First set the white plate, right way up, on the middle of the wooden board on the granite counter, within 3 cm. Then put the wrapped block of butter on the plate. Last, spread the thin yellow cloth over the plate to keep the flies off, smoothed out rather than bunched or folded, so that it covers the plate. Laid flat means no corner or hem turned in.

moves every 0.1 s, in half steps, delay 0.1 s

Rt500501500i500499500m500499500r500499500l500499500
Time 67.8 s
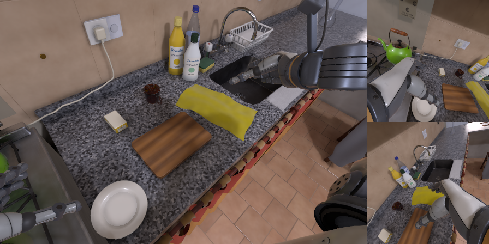C549 R545562348437566541564513576096t515488623i521606624m504606625r487607622l472604602e624539317 L453570275536561570589499455096t515512623i521394624m504394625r487393622l472396602e456600196

R499500502497502503500t500512501i500488501m500488500r500488500l500491505
R501500504491508510500t500512501i500486501l500492504
R502502507480514519500t500514501i500487500m500488500r500489500
R502502509471522529500t500513500i500488500m500488500r500488500l501489503
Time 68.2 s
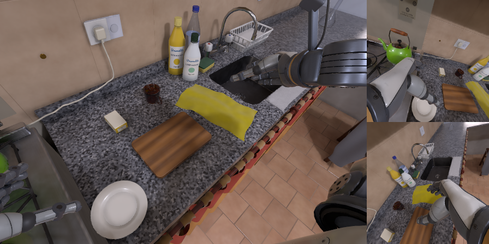C549 R545562348435565541566520572080t515499624i521593625m504595625r487595622l472596607e624540317 L453570275536561570589499455096t515512623i521394624m504394625r487393622l472396602e456600196

R503504511463530536500t500513500i500488500m500488500r500488500l500487502
R505506514456538538500t500512500i500488500m500488500r500489500l500488501
R505508512454540539500t500511500i500488500m500488500r500488500l500493499
R506508510455542537500t500509500i500488500m500488500r500488500l500492499
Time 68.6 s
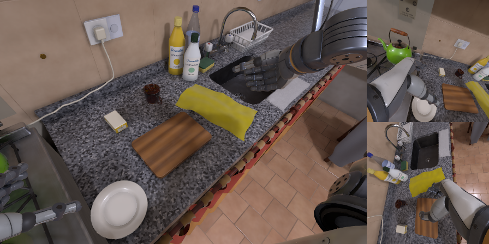C549 R546562351429558540570556545049t515515625i521577625m504580625r488581622l473580610e625541318 L453570275536561570589499455096t515512623i521394624m504394625r487393622l472396602e456600196

R506512508453544537500t500509500i500495500m500489500r500489500l500491500
R507514506451544534500t500502500i500496500m500495500r500494500l500496500
R506516502450542530500t500503500m500497500r500497500l500497500
R504520499448542529500t500504499i500497499m500498499
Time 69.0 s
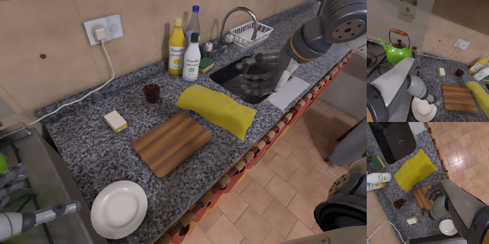C549 R547565352428553544558581498031t515523625i521569625m504569625r488569622l473572609e625544319 L453570275536561570589499455096t515512623i521394624m504394625r487393622l472396602e456600196

R504522495449542528500t501517496i500491498m500495499
R502524492448542525500t500506499i500496500m500498500
R499524489446542525500t501513497i500494499m500496499
R495526486444540524500t499492502i500505501m500502500
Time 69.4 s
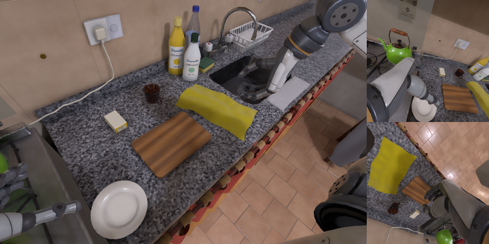C549 R548570351431557545533580450015t515534623i521562625m504565625r488568622l473570609e626548320 L453570275536561570589499455096t515512623i521394624m504394625r487393622l472396602e456600196

R493530481442538523500
R489530478442536523500m500503501
R484530477441534525500
R478532475441534525500i500501500
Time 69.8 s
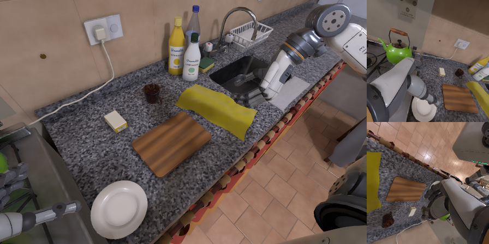C549 R546576346433563539500553415025t514527624i521567625m504567625r488568622l473570609e627556321 L453570275536561570589499455096t515512623i521394624m504394625r487393622l472396602e456600196

R474532472441530525500
R469532471440530529500
R462534471440530531500e508580486
R458536472439528533500
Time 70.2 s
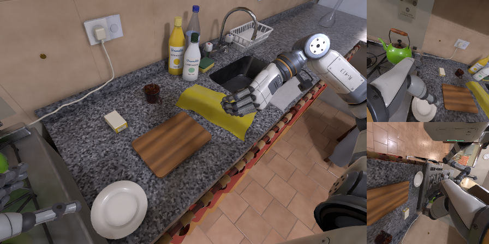C549 R539583340427563527472508404026t514526624i521567625m504567625r488568622l473570609e629572321 L453570275536561570589499455096t515512623i521394624m504394625r487393622l472396602e456600196

R454538473443528534500
R447542473445530535500
R443548472445532533500
R438556470443534532500
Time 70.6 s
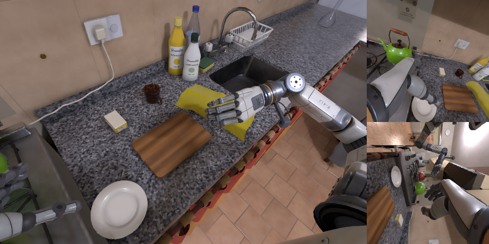C549 R528591334418553519456459420026t514526624i521567625m504567625r488568622l473570609e631589315 L453570275536561570589499455096t515512623i521394624m504394625r487393622l472396602e456600196

R432566467445536528500
R430576460446536523500
R431582450451534513500
R434584438455528506500
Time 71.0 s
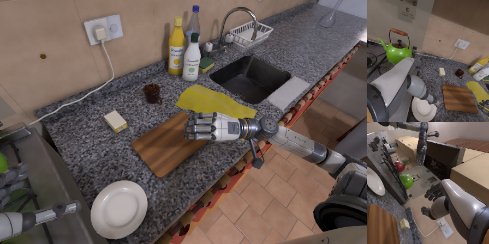C549 R513606326413545521450424459026t514526624i521567625m504567625r488568622l473570609e628606305 L453570275536561570589499455096t515512623i521394624m504394625r487393622l472396602e456600196

R440582430459520497500
R445578421465514491500
R453572415470508488500
R458564410473502484500
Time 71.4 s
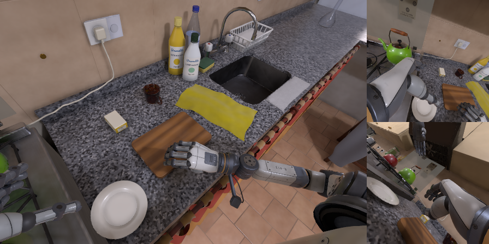C549 R500623310417553518444417491026t514526624i521567625m504567625r488568622l473570609e621617299 L453570275536561570589499455096t515512623i521394624m504394625r487393622l472396602e456600196

R467556410478496483500
R476548415482492483500
R483534433487492486500
R489520458492494492500
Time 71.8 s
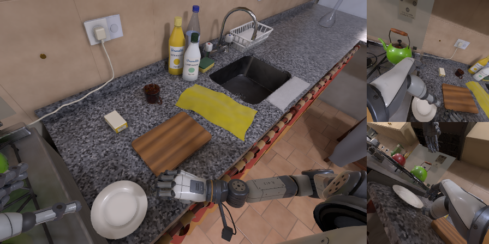C549 R493634291424565506435424502026t514526624i521567625m504567625r488568622l473570609e613621302 L453570275536561570589499455096t515512623i521394624m504394625r487393622l472396602e456600196

R494510476
hold
hold
R499502502
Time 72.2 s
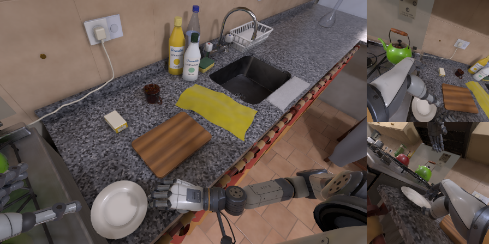C549 R492636287425566504434425503026t514526624i521567625m504567625r488568622l473570609e610622302 L453570275536561570589499455096t515512623i521394624m504394625r487393622l472396602e456600196

R498506501
R496508499
R490516497
R485524496
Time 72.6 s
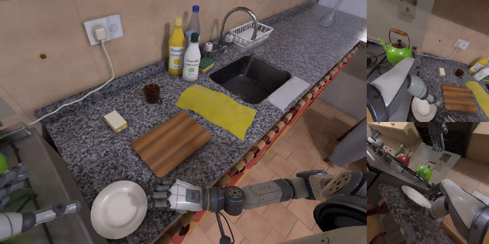C549 R492638287425566503434425503026t514526624i521567625m504567625r488568622l473570609e610623301 L453570275536561570589499455096t515512623i521394624m504394625r487393622l472396602e456600196

R485528496
R484526498
R488518499
R494514498
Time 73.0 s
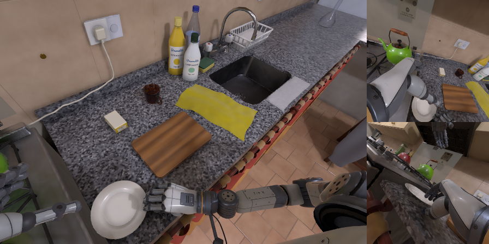C549 R488643286425566503434425503024t515529624i521567625m504567625r488568622l473570609e607626297 L453570275536561570589499455096t515512623i521394624m504394625r487393622l472396602e456600196

R496510499499500498500
Rt501494501
Rt501492502
Rt501491502
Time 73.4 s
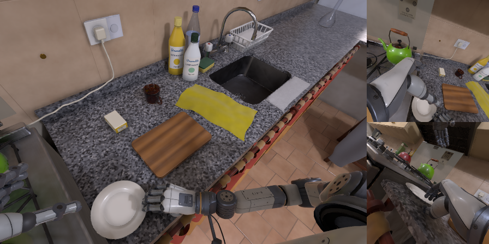C549 R488644286426567503433426503021t514532623i521567625m504567625r488568622l473570609e606627297 L453570275536561570589499455096t515512623i521394624m504394625r487393622l472396602e456600196

Rt501489502
R496506501t502489502
R492506500t502488502
R485506500t502487503
R479506501
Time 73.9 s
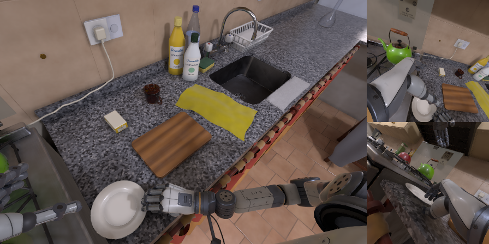C549 R487643286426567503433425503023t515530623i521567625m504567625r488568622l473570609e605627297 L453570275536561570589499455096t515512623i521394624m504394625r487393622l472396602e456600196

R475508501t501487502
R472510503
R474512503t500487502
R477512502t499487502
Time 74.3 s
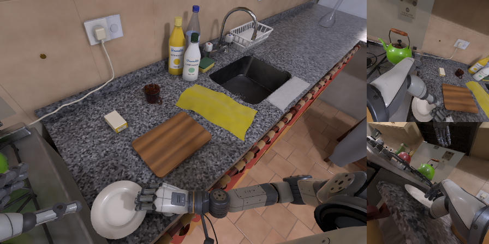C549 R482643286425567503434425503024t517528624i521567625m504567625r488568622l473570609e600628299 L453570275536561570589499455096t515512623i521394624m504394625r487393622l472396602e456600196

R481512503t499486502
R487512503t498492501i500496500m500495500r500495500l500495500e488502499
R493514502t498497500e495500496
Rt498498500i500495500m500495500r500494500l500495500e498502493
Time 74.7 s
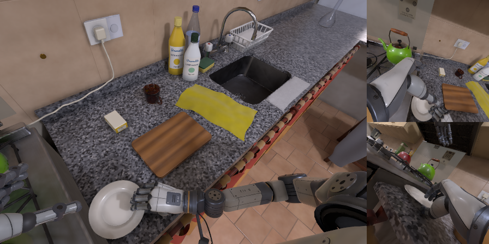C549 R479643286426567503433426503022t516528624i521565625m504565625r488566622l473568609e597628300 L453570275536561570589499455096t515512623i521394624m504394625r487393622l472396602e456600196

R498512501i500495500m500495500r500494500l500495500
R501510502t499495501i500495500m500495500r500494500l500495500
R501510502i500495500m500495500r500494500l500495500
R501510502i500495500m500495500r500494500l500494500
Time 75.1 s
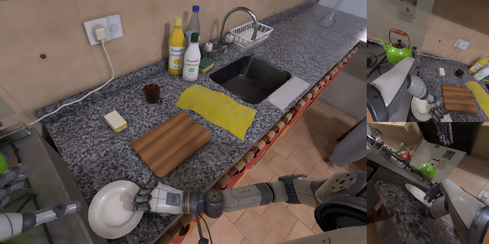C549 R479644286426567503433426503011t516533623i521559625m504558625r488558622l472561609e597628300 L453570275536561570589499455096t515512623i521394624m504394625r487393622l472396602e456600196

R501510502i500495500m500495500r500494500l500494500
R503510503i500495500m500494500l500494500
Rt499495502i500497500m500499500r500499499l500495500
Rt500511497i499492496m500496497r501496498
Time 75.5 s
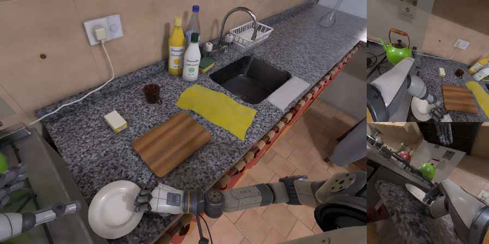C549 R479644286425566503434425503005t517534622i521554626m504553626r487553622l472554610e597628299 L453570275536561570589499455096t515512623i521394624m504394625r487393622l472396602e456600196

R504502501502502501500t502527489i499485492m501492495r501494497
R501490502501502504500t504536480i498479488m501487492
R502468501500500508500m501488493r501493497
R502450501501500513500t504536480i497479489m501487493l500497500
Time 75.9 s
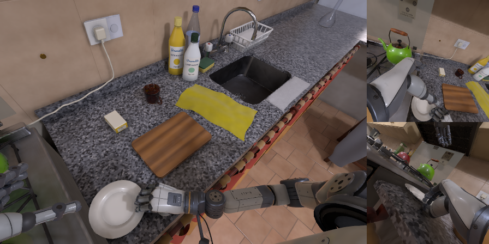C549 R480642286424565504435424503000t517537622i522552624m504552625r488552622l472551609e598629297 L453570275536561570589499455096t515512623i521394624m504394625r487393622l472396602e456600196

R500438500501500519500i497477489m501487494
R498430499499500525500i497476488m499487494
R498430499499500527500t503532482i498474486m497487493
R498434499501500525500
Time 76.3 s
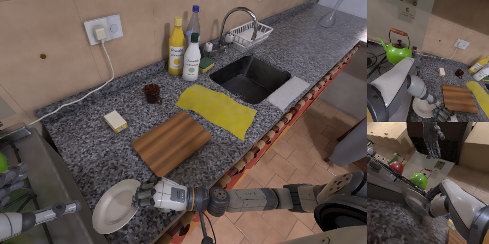C549 R479628287415552504448415503000t518541621i521554626m507551625r488549621l472549610e599630293 L453570275536561570589499455096t515512623i521394624m504394625r487393622l472396602e456600196

R498446499501500521500i497472485
R498464499500500515500t502530483i498472484m503489494
R498484499
hold
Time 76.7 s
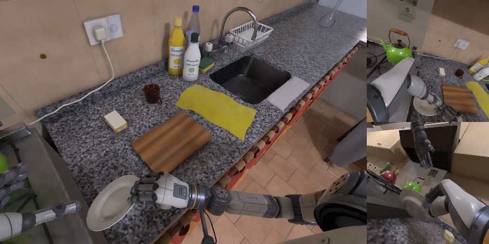C549 R479618286409541504459409502000t519542621i521554626m506550625r488549620l472549609e598632286 L453570275536561570589499455096t515512623i521394624m504394625r487393622l472396602e456600196

hold
Rt500530483m497488492r500498499
R502498501
R508498510501502502500
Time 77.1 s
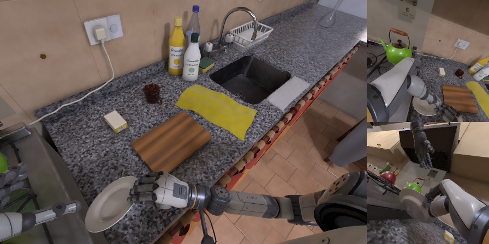C549 R479618287409541504459409502000t519542621i521554626m504550625r488548620l472549609e598632285 L453570275536561570589499455096t515512623i521394624m504394625r487393622l472396602e456600196

R518500524499504502500
R533500546500510500500t500529484m503490494
R545500564500514500500
R552502576500516500500
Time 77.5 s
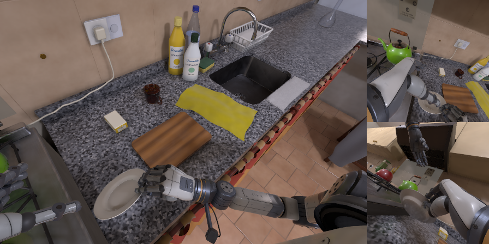C549 R484618294409541509459409504000t518542621i521554626m502549624r488548620l472549609e602632284 L453570275536561570589499455096t515512623i521394624m504394625r487393622l472396602e456600196

R553502579499516502500
R553502579499516502500e530492475
R553502579500516500500e524492480
R555500579500516500500t499529484i498471484m503489493r500499500e521492483
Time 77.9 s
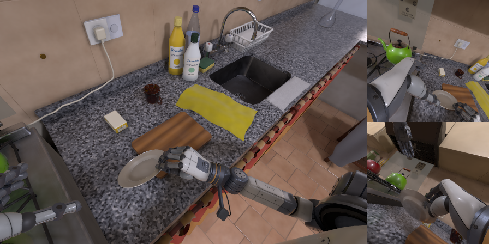C549 R496619311411541519460409509000t518542621i521554626m502549625r488548620l472549609e610629280 L453570275536561570589499455096t515512623i521394624m504394625r487393622l472396602e456600196

R554502581500516500500
R554502581499516502500
R555502579499518502500
R550506574500516500500r501497499
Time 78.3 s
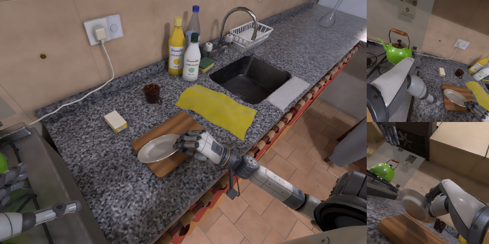C549 R508619329414541529462409514000t518541621i521554626m506550625r487549621l472549609e614627278 L453570275536561570589499455096t515512623i521394624m504394625r487393622l472396602e456600196

R542512565499514496500
R530522550498510491500
R519534530495506486500
R509546513492504483500
